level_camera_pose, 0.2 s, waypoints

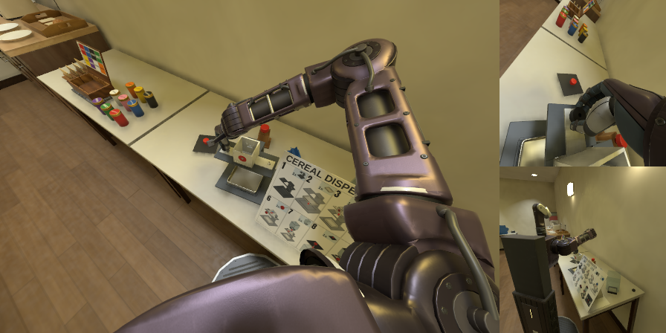R -93 457 406, 0 100 -1, -51 1 86, 21, tips 11 18 105, 20 51 104, 4 51 104, -8 35 48, -18 35 43. Base. Camera 636, 0 83 56, 100 0 0
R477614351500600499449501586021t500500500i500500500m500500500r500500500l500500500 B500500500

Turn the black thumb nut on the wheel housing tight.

R475613354500600500451500587006t504529490i499495498m500496498r499501499
